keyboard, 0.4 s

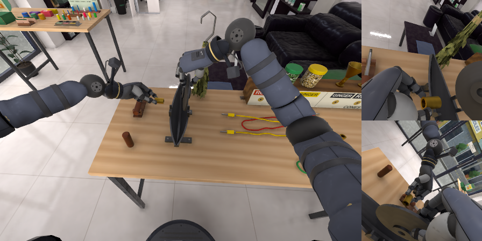R 20 337 451, -14 95 27, -99 -13 -4, 8, tips 15 28 124, 21 51 125, 4 50 124, -12 48 121, -27 49 109. L -106 425 462, 83 54 -18, -4 -26 -96, 9, tips 15 -29 124, 16 -62 125, 7 -45 63, -10 -43 56, -22 -42 51. Base. Camera 589, 0 77 64, 100 0 0

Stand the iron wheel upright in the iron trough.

R> a15 x8 L> x9
